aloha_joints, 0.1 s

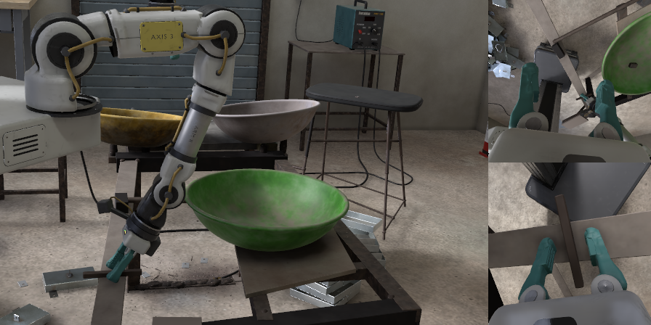R joints 39 76 0 125 14 11 -8, 137 -225 10, -38 38 -85, 71 71 0, 37. L joints 13 55 66 73 131 -81 -131, 518 -21 374, 0 0 -100, 0 -100 0, 72. Torso joints 609. Camera -719 -1024 620, 81 49 -31, 53 -84 6
[0.222, 0.958, 1.147, 1.266, 2.286, -1.421, -2.287, 1.00, 0.683, 1.332, 0.008, 2.178, 0.242, 0.196, -0.144, 0.51, 0.609]

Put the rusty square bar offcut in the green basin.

[0.220, 0.958, 1.147, 1.265, 2.286, -1.422, -2.287, 1.00, 0.686, 1.336, 0.008, 2.176, 0.241, 0.193, -0.146, 0.52, 0.609]
